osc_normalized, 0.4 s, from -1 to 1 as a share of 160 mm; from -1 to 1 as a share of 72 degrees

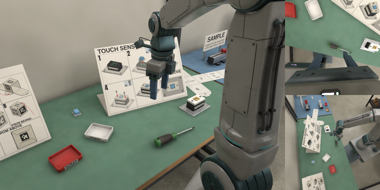R 382 -191 228, 0 0 -100, 12 -99 0, 70. Base. Camera 29 374 636, 50 -67 -54, -79 -61 2

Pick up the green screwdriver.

[-0.117, 0.012, -0.474, 0.001, 0.001, 0.455, -0.27, 0.000, 0.000, 0.000]
